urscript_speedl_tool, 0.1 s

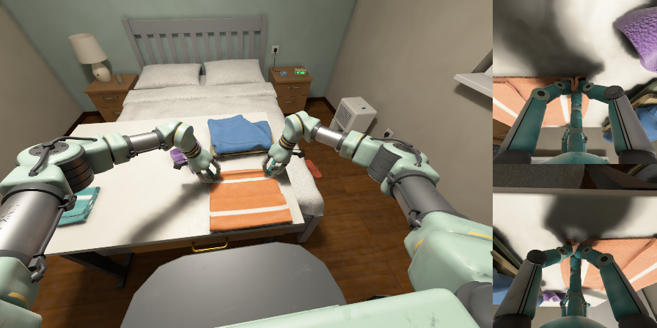R 96 586 485, -31 95 -4, -35 -15 -92, 1, tips 0 -12 146, 4 5 147, -6 5 146. L -134 585 456, 31 95 5, -59 16 79, 5, tips 0 13 146, 6 -6 145, -10 -2 147. Base. Head -8 48. Camera 1434, 0 74 67, 100 0 0

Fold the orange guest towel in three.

speedl(in_tool([-0.008, 0.012, -0.033, 0.07, -0.07, -0.06]), a=5) # right
rq_move(193) # right
set_thumb([0.000, 0.000, 0.000]) # right
set_index([0.000, 0.000, 0.000]) # right
set_middle([0.000, 0.000, 0.000]) # right
speedl(in_tool([-0.001, -0.021, -0.038, -0.05, -0.11, 0.06]), a=5) # left
rq_move(199) # left
set_thumb([0.000, 0.000, 0.000]) # left
set_index([0.000, 0.000, 0.000]) # left
set_middle([0.000, 0.000, 0.000]) # left
set_base([0.000, 0.000, 0.00])
set_head([0.00, 0.00])
